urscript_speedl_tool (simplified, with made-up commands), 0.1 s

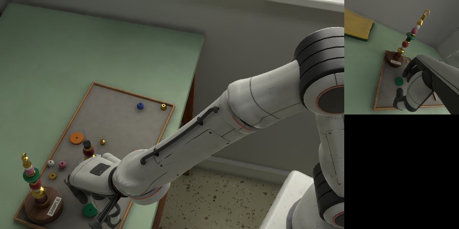R -176 1115 547, -4 100 -6, -75 1 66, 26, tips 23 34 155, 23 99 157, 9 62 106, -14 57 93, -30 56 85. Base. Camera 1144, 0 80 59, 100 0 0

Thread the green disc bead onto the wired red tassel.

speedl(in_tool([-0.007, -0.001, 0.004, 0.00, 0.00, 0.00]), a=5)
rq_move(207)
set_thumb([0.000, 0.000, 0.000])
set_index([0.000, 0.000, 0.000])
set_middle([0.000, 0.000, 0.000])
set_ring([0.000, 0.000, 0.000])
set_little([0.000, 0.000, 0.000])
set_base([0.000, 0.000, 0.00])
